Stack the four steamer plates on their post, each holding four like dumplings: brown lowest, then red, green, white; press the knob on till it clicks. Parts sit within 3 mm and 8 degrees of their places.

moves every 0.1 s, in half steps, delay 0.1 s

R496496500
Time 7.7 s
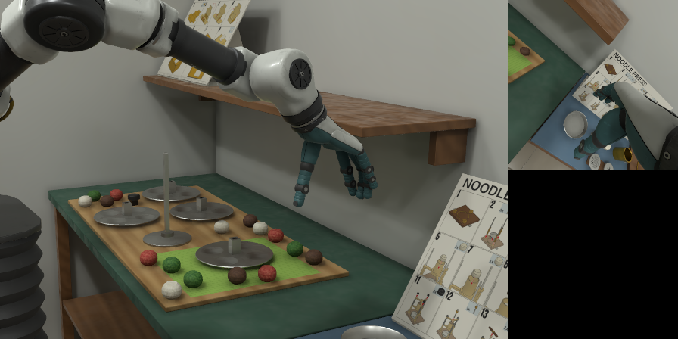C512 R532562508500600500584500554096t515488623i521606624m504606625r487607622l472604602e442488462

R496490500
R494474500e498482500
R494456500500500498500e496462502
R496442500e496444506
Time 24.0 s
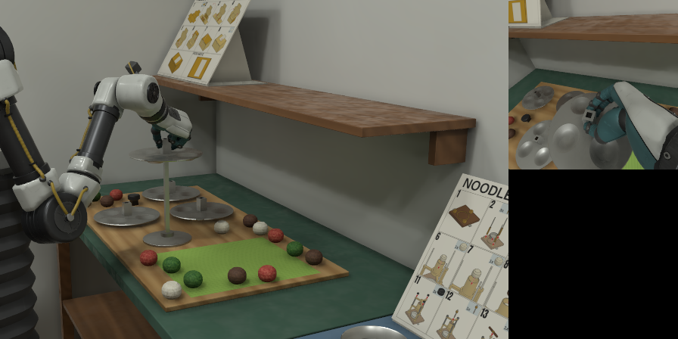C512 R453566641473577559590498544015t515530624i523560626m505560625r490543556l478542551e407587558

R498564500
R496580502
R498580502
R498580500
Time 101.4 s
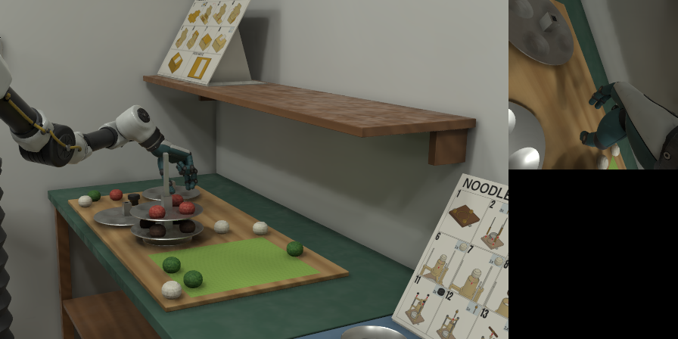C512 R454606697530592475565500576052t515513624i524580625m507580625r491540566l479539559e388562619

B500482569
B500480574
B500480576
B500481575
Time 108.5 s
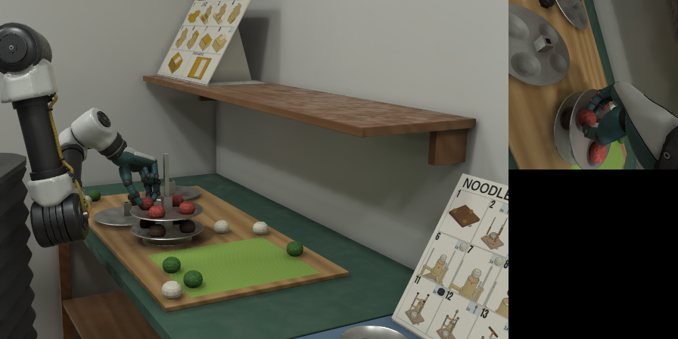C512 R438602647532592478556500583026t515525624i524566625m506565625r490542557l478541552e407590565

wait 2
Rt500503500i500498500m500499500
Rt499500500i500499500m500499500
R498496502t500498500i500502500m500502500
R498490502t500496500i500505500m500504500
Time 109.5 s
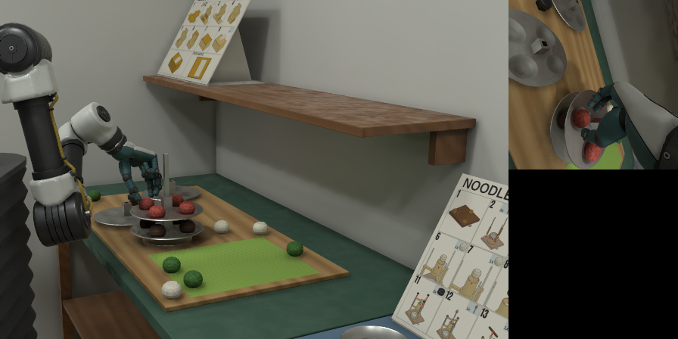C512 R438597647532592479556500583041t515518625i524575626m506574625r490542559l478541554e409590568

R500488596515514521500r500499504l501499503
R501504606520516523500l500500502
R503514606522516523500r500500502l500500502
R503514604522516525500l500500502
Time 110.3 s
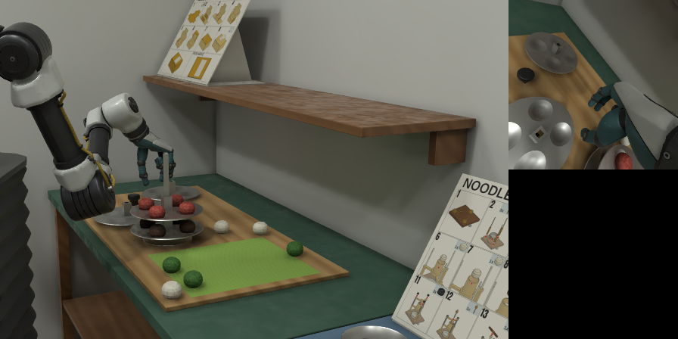C512 R439598687500600501572499569043t515518624i524576626m506575625r490540566l479539559e415585597

R505518604528516522500
R505518604528516522500
R505518602530516522500
R505516600529516520500
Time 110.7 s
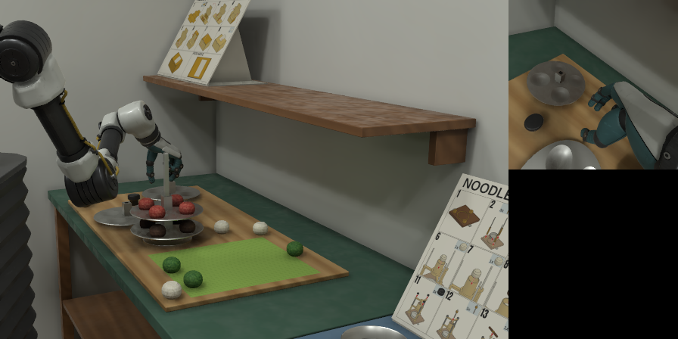C512 R441602710486597520580499560043t515518624i524576626m506575625r490540566l479539559e414581609

R504516596529516520500
R502516592529516518500
R502514584527514516500
R501510576525512514500
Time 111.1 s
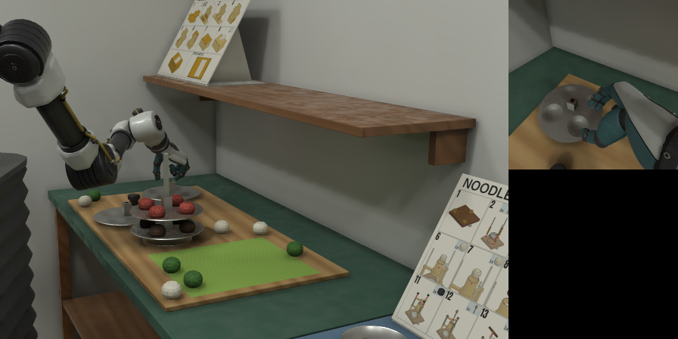C512 R443606731476588541586500551043t515518624i524576626m506575625r490540566l479539559e411574621

R500508560521510511500
R499506540516508507500
R497502518510504503500
hold
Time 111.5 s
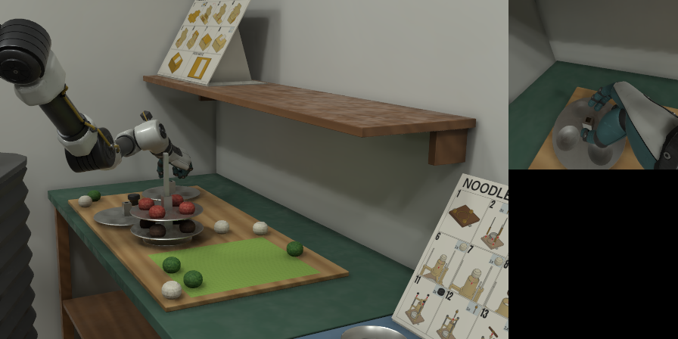C512 R443608745472579555590500544043t515518624i524576626m506575625r490540566l479539559e409567630

hold
hold
R498496498
hold
R498506498t500505500i500494500m500495500
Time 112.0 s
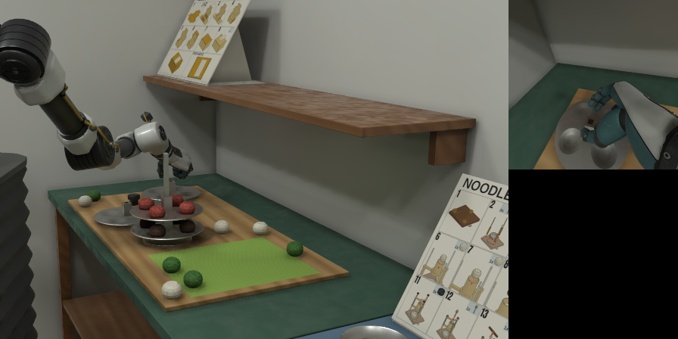C512 R443608746472578557590500544043t515518624i524576626m506575625r490540566l479539559e408567631

R500526498
R500538496t500505500i500494500m500495500
R500534496t500504500i500494500m500495500
R498522498t500504500i500494500m500495500
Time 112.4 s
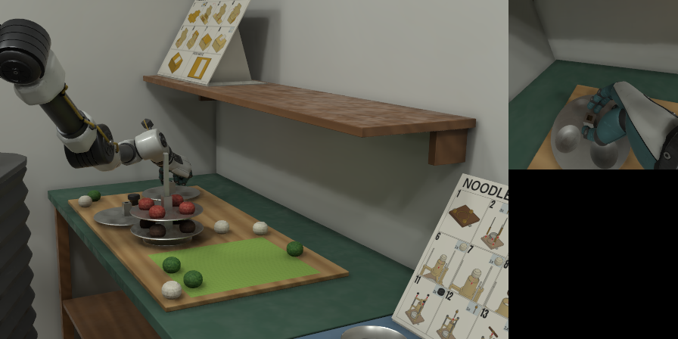C512 R444614746472578557590500544031t515523625i524569626m506569625r490540566l479539559e408566632

R498508498t500505500i500494500m500495500
Rt500505500i500494500m500495500
Rt500505500i500493500m500495500
Rt499505500i500499500m500495500
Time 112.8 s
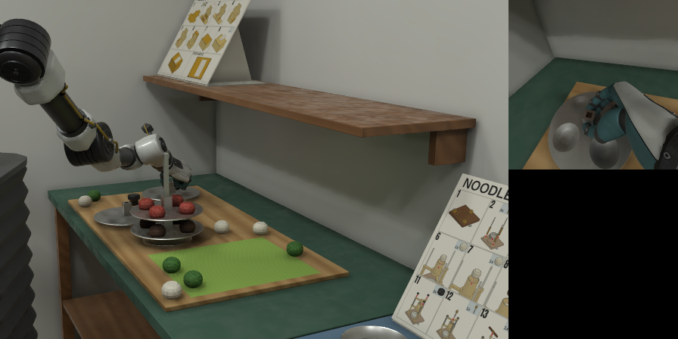C512 R444617746472578557590500544020t516528625i524562626m506563625r490540566l479539559e408565633

Rt500502500i499497499m500499500
Rt501513496i498491497m500495497r500500499l500500499
Rt502524491i498486495m500490495r500500497l500500498
Rt503532486i497482493m499486493l501500497
Rt503531487r500500497
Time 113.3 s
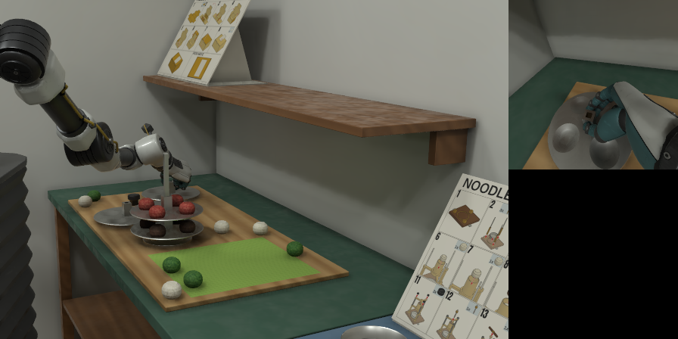C512 R444617746472578557590500544016t515530624i524560626m506561625r490540564l479539558e408565633

R498484498i497482493m499485493r500500497l501501497
R498464498
R496444494r500500497l500500498
R493436486t504531487l500500498
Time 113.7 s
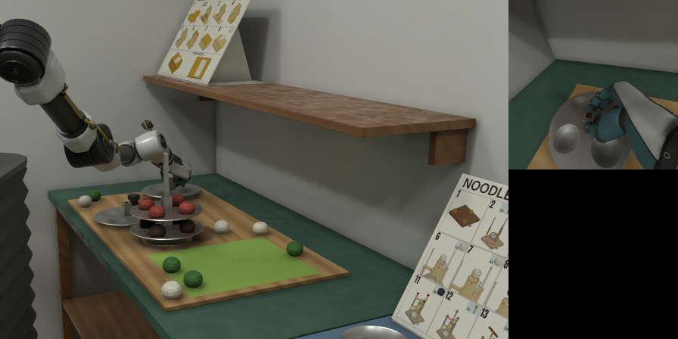C512 R444613746472578557590500544015t515530624i525560626m505561625r491540561l479540554e408566632

R489432481500498500500r499500497l500500498
R486426475500496500500
R484422471
R482416467500496500500t505531487r500501499l500501499
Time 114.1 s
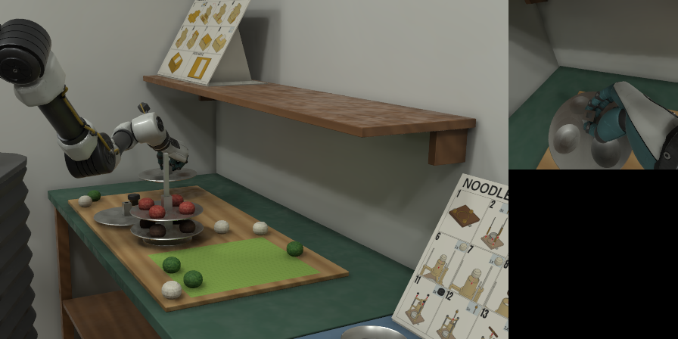C512 R441599742472578556589500545015t515530624i525560626m505561625r490540558l479540552e409570627

R480420467500496500500
R484430471500496500500
R489452479500496500500r500501499l500501499
R493474490
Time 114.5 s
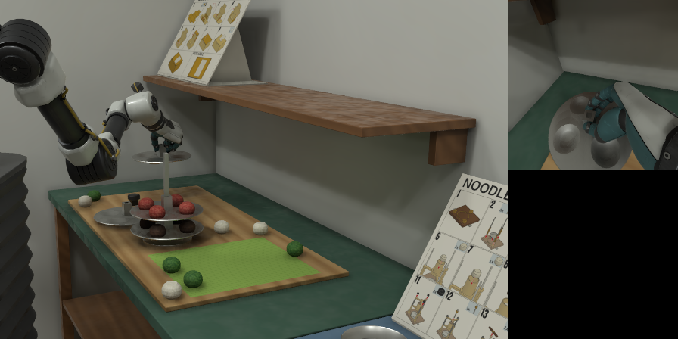C512 R438585736470578556588500547015t515530624i525560626m505561625r490541557l478541551e411573623

R498492496
Rr500502499
hold
hold
hold
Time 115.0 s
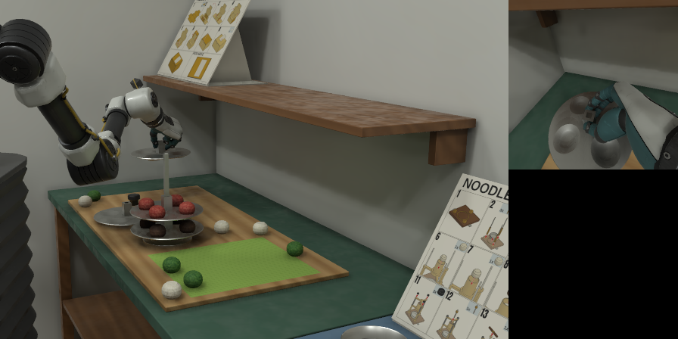C512 R438583736470578555588500548015t515530624i525560626m505561625r490543556l478541551e412573622

R498494496
hold
R498494496
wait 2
B497499498
B488497494
Rt506531487i495482493 B476494488
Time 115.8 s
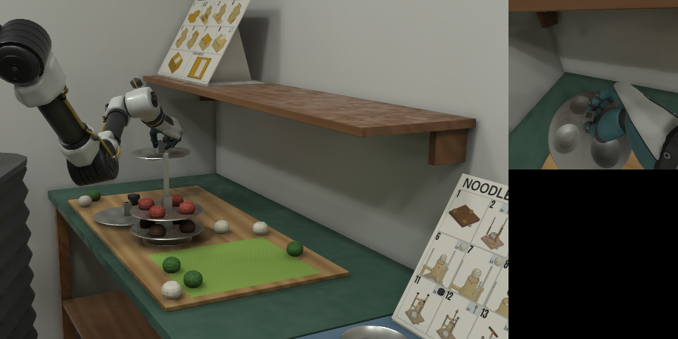C512 R438583735470578555588500548015t515530624i525560626m505561625r490543556l478541551e412573622

B463491481
B453488476
B445486472
Rt503531487i498480492m500488494 B442486471
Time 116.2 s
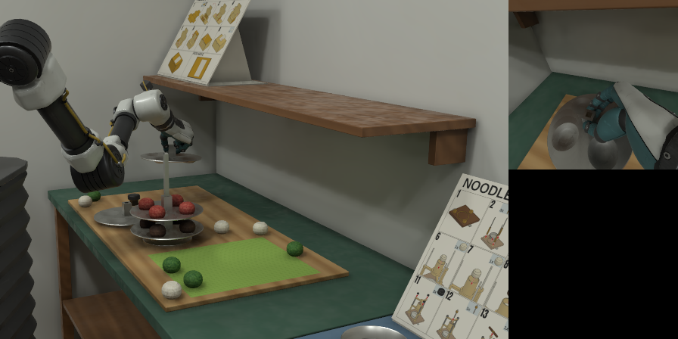C512 R450583717473578557590500543015t517530624i522561626m505560625r490543556l478541551e419574604

B443486471
B447487472
B455489476
B464491481
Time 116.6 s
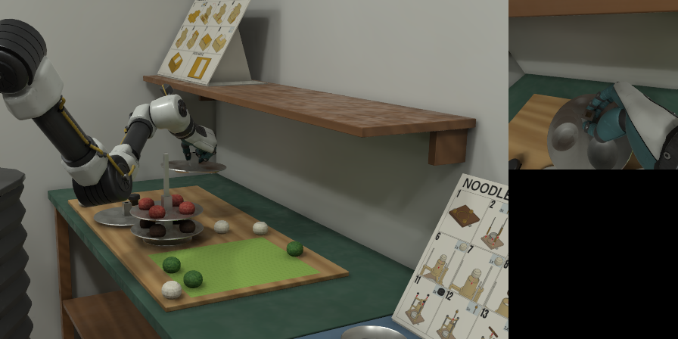C512 R468583683478577559593500536015t517530624i523561626m506560625r490543556l478541551e427573575

Rt502531486 B476494487
B489497494
hold
hold
